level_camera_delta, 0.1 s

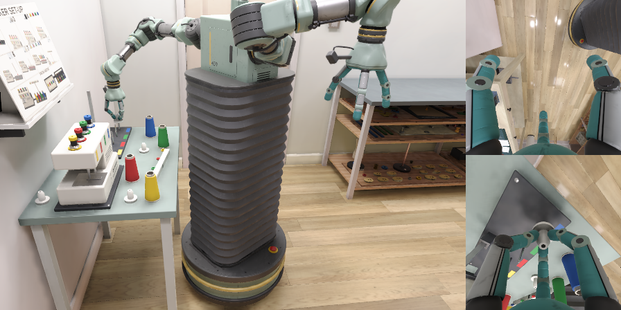R -557 608 1560, 0 100 0, 95 0 30, 16, tips 0 -16 146, 14 8 146, -13 7 146. L 318 255 791, 0 100 0, -67 0 74, 142, tips 0 82 147, 71 -41 147, -71 -41 147. Base. Camera 698, 2 46 89, 100 -3 0

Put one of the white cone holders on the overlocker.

R500526500500500500485t500510495i486492492m511493494 L500500500 B500500500
